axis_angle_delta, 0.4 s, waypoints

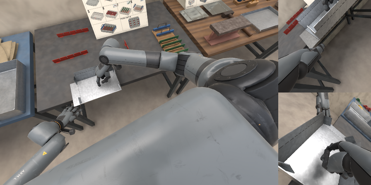R 527 -59 822, -3 -17 -99, 12 98 -17, 0, tips 36 77 94, 30 110 121, 6 40 65, -13 37 60. L 390 215 768, -14 5 -99, -92 36 15, 27, tips 58 -103 74, 33 -140 100, 6 -153 101, -22 -144 97. Base. Camera 98 -31 1458, 36 -21 -91, -50 -87 0

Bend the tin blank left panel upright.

right position: -0.2 -0.6 -1.8; rotation: -1.00 0.05 -0.06 4.5; thumb: 0.0 0.0 0.0; index: -0.1 -1.1 0.3; middle: 0.0 0.0 0.0; ring: 0.0 -0.1 0.0
left position: 0.8 0.6 2.6; rotation: 0.46 0.30 -0.83 0.6; gripper: 2.6; thumb: 0.0 0.0 0.0; index: 0.0 -0.2 -0.3; middle: 0.0 0.0 0.0; ring: 0.0 0.0 0.0
base: 0.0 0.0 0.0
